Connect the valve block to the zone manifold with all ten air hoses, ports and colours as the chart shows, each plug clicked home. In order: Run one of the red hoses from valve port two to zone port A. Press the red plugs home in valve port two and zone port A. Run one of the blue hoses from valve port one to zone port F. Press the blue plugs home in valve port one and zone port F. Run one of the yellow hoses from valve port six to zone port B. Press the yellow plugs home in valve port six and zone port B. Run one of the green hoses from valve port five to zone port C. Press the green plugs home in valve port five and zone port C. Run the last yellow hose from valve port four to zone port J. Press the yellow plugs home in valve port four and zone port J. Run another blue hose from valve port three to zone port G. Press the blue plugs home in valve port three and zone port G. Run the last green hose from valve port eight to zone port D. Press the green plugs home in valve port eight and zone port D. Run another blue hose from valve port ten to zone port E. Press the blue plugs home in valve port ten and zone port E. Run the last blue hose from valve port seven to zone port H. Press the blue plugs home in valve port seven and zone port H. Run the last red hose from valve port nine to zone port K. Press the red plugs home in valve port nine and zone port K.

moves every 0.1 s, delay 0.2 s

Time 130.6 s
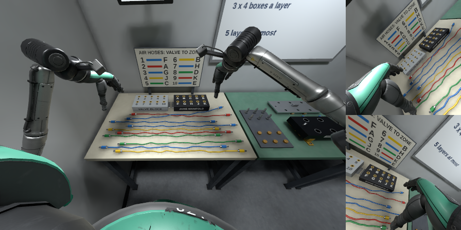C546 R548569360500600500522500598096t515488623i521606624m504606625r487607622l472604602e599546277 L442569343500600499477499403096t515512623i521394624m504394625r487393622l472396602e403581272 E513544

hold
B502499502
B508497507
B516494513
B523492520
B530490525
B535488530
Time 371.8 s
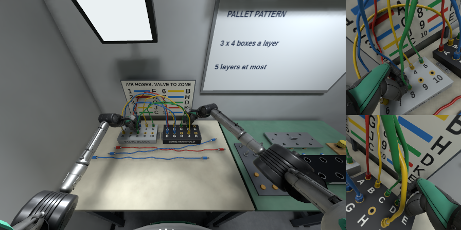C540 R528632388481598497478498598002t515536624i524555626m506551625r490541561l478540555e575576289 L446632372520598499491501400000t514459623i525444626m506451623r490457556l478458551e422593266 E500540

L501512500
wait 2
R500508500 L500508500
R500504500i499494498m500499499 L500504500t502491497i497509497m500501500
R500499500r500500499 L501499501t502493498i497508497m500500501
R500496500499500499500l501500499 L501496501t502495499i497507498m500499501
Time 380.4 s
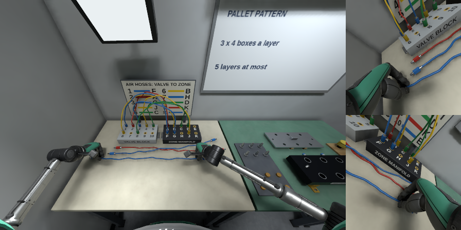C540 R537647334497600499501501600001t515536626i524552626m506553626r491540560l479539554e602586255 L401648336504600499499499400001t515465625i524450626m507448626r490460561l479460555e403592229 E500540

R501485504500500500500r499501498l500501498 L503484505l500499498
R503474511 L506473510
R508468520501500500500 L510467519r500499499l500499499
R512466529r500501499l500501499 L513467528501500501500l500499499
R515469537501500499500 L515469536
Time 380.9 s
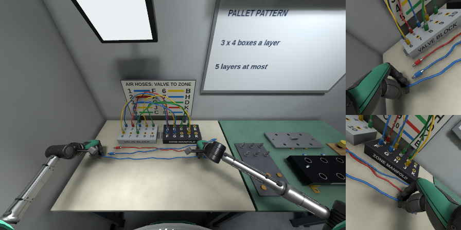C541 R538640337497600499501501600001t515536626i524552626m506553626r490541557l479540552e603584257 L403640338504600499500499400001t515465625i524450626m507448626r490459557l478459552e402591232 E500540

R516475541r500501499l500501499 L517476539r499499499
R517488541501500499500r500502499 L518488539501500500500
R516499539 L517500536r499499499
R512511530502500500500 L513511527501500501500r500499499
R508517520e493500508 L509517517
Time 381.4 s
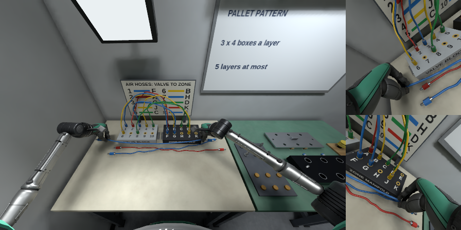C541 R546629356498600500501500600001t515536626i524552626m506553626r490542556l478542551e601580266 L411629356503600500499500400001t515465625i524450626m507448626r490458556l478458551e406591250 E500540

R504517509 L505517508
R501511502 L501512502
L500506499
R500503499 L500502499501500500500
hold
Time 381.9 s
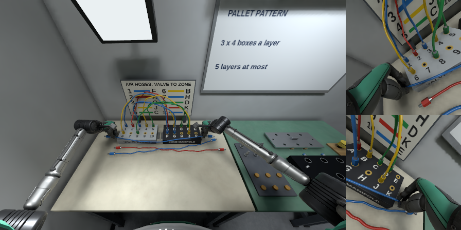C541 R548635364498600501501499600001t515536626i524552626m506553626r490543556l478542551e598581268 L414636363502600500499500400001t515465625i524450626m507448626r490457556l478458551e409591255 E500540

hold
hold
hold
hold
hold
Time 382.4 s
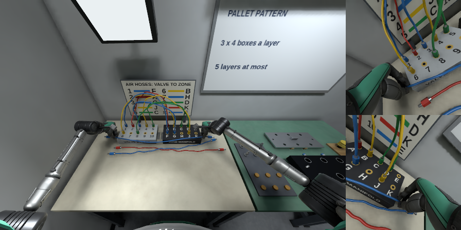C541 R548636364498600502501498600001t515536626i524552626m506553626r490543556l478542551e598581268 L414636363502600501499501400001t515465625i524450626m507448626r490457556l478458551e409592254 E500540

hold
hold
hold
hold
hold
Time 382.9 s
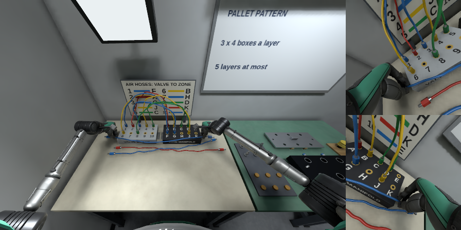C541 R548636364498600502501498600001t515536626i524552626m506553626r490543556l478542551e598581268 L414636363502600501499501400001t515465625i524450626m507448626r490457556l478458551e409592254 E500540

hold
hold
hold
hold
hold
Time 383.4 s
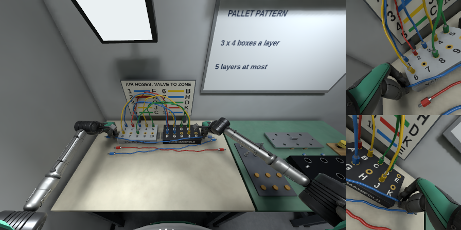C541 R548636364498600502501498600001t515536626i524552626m506553626r490543556l478542551e598581268 L414636363502600501499501400001t515465625i524450626m507448626r490457556l478458551e409592254 E500540

hold
Rt501517495m500494497 Lt501485496m499505497
Rt501509497i500500499m500501498r500499502l500499501 Lt500493497i499498500m499499498r500501502l501501502
Rt501496498i501511500m500511499r500499504l501498506 Lt500504499i501487501m500489499r500502507l501501503
Rt500488498i500512499m500516499r500498509l501498505 Lt500510499i500485500m500484500r500502506l501502507
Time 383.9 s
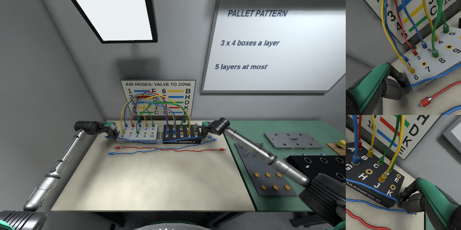C541 R548636364498600502501498600001t515536626i524552626m506553626r490543556l478542551e598581268 L414636363502600501499501400001t515465625i524450626m507447626r490457556l478458551e409592254 E500540

Rt500486498i500517499m500515499l501499507 Lt500512500i500481500m500485500l501502506
Ri499511499m500508500 Lt500508500i499488499m500492500r500500502
Rt500496500i500506500r500500502l500499502 Lr500500502l500500502
Rl500500501 Li500499499r500500502l500500502
Rm500499500 Lr500500502
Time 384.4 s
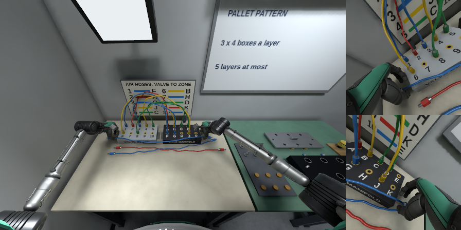C541 R548636364498600502501498600031t515524624i524569625m506570625r490541565l479539559e598581268 L414636363502600501499501400030t515475624i524431626m506430625r490459563l479461558e409592254 E500540

Lr500500502
hold
hold
R500499500
R500497500 L500497500
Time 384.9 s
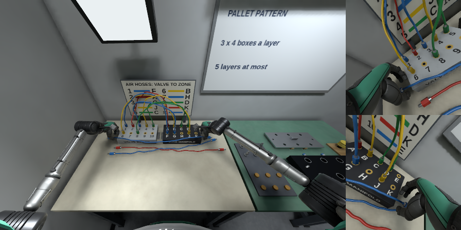C541 R548636364498600502501498600031t515524624i524570625m506569625r490541566l479539559e598581268 L414636363502600501499501400030t515476624i524431625m507430625r490460566l479461560e409592254 E500540

R500495500500499498500 L500496500500500502500
R502495500500499493500 L499495500500500506500
R502497500500499489500 L498497500500500511500
R502500500500499486500 L497500500500501515500
R503502501500499484500 L498502500500502517500
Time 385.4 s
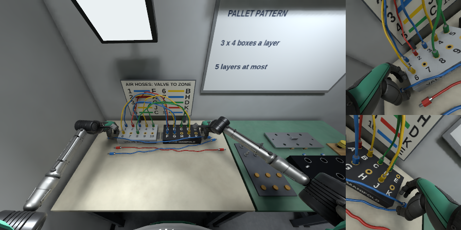C541 R549634364504600502500498600031t515524624i524570625m506569625r490541566l479539559e597580270 L414635363496600501499501400030t515476624i524431625m507430625r490460566l479461560e409591254 E500540

R503502501500499483500 L498502501500501518500
R503503500500498483500 L497502501500501518500
R503503500500498483500 L497502500500501517500
R504503500500499483500 L498503500500502517500
R503502501500499483500 L498503500501502518500
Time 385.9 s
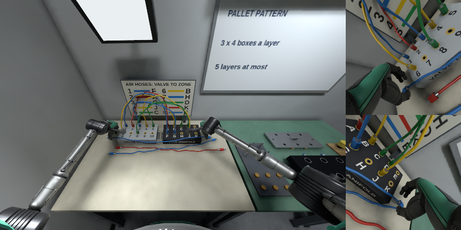C541 R552635364535593502497499600031t515524624i524570625m506569625r490541566l479539559e592581274 L411635364463593502497501400030t515476624i524431625m507430625r490460566l479461560e410592255 E500540

R503503501500498483500 L497503500501501518500
R504504500500498483500 L497504500500501518500
R504503500500499484500 L497503501500501516500
R503503500500499487500 L498503500500501513500
R501502500500499491500 L498501500500501510500
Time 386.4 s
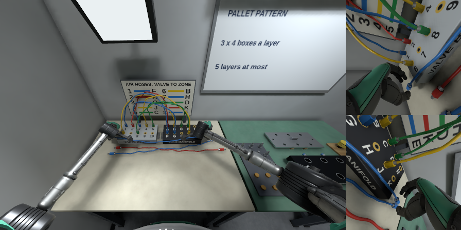C541 R555636364559580504494500600031t515524624i524570625m506569625r490541566l479539559e586581278 L408637364439579504494500400030t515476624i524431625m507430625r490460566l479461560e413593257 E500540

R501501500500499495500
hold
hold
R500504501501500499500 L500504500501501502500
R500509502501499498500 L500508500501502504500
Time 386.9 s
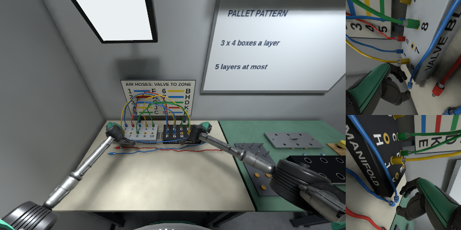C541 R556637365568573505493501600031t515524624i524570625m506569625r490541566l479539559e584581279 L407637364430571504493500400030t515476624i524431625m507430625r490460566l479461560e414593257 E500540

R500511502500499497500 L500510500500502504500
R500510503500499497500 L499509501500502504500
R500506502 L499506501
R500502501 Li500500501
hold
